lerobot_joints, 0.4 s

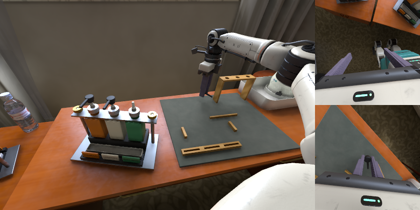R joints 105 63 -106 55 -83 91 -22, 499 -574 59, 1 0 -100, 22 -97 0, 24. L joints 6 137 33 100 -32 109 -147, 280 301 366, 0 0 -100, 0 -100 0, 128. Torso joints 209. Base. Head -34 37. Camera 142 -49 432, 66 -44 -61, -56 -83 0
{"right_j1.pos": 104.5, "right_j2.pos": 63.0, "right_j3.pos": -105.9, "right_j4.pos": 55.1, "right_j5.pos": -83.1, "right_j6.pos": 91.0, "right_j7.pos": -21.7, "right_grip.pos": 19, "left_j1.pos": 6.3, "left_j2.pos": 137.5, "left_j3.pos": 33.1, "left_j4.pos": 99.6, "left_j5.pos": -32.1, "left_j6.pos": 109.1, "left_j7.pos": -147.2, "left_grip.pos": 100, "t1.pos": 209.2, "forward.pos": 0.0, "left.pos": 0.0, "turn_left.pos": 0.0, "pan.pos": -34.0, "tilt.pos": 37.4}

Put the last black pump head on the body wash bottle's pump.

{"right_j1.pos": 113.0, "right_j2.pos": 59.9, "right_j3.pos": -106.2, "right_j4.pos": 66.9, "right_j5.pos": -81.2, "right_j6.pos": 97.7, "right_j7.pos": -7.0, "right_grip.pos": 0, "left_j1.pos": 6.3, "left_j2.pos": 137.6, "left_j3.pos": 33.2, "left_j4.pos": 99.4, "left_j5.pos": -32.1, "left_j6.pos": 109.3, "left_j7.pos": -147.2, "left_grip.pos": 100, "t1.pos": 208.1, "forward.pos": 0.0, "left.pos": 0.0, "turn_left.pos": 0.0, "pan.pos": -33.9, "tilt.pos": 37.3}
